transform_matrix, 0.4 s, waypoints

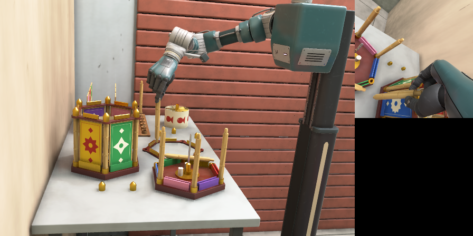R 534 49 242, 24 -11 -97, 42 91 0, 3, tips 16 34 124, 17 59 125, 7 45 63, -10 43 56, -22 41 51. Base. Camera 666 1198 514, -17 -95 -28, -99 15 7
matrix: -0.878 0.415 0.237 0.534 0.402 0.910 -0.106 0.049 -0.259 0.003 -0.966 0.242; gripper: 0.003; thumb: 0.016 0.034 0.124; index: 0.017 0.059 0.125; middle: 0.007 0.045 0.063; ring: -0.010 0.043 0.056; little: -0.022 0.041 0.051
base: 0.000 0.000 0.000

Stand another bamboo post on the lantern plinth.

matrix: -0.921 0.293 0.256 0.532 0.285 0.956 -0.070 0.108 -0.265 0.009 -0.964 0.200; gripper: 0.000; thumb: 0.019 0.050 0.119; index: 0.018 0.045 0.120; middle: 0.007 0.045 0.062
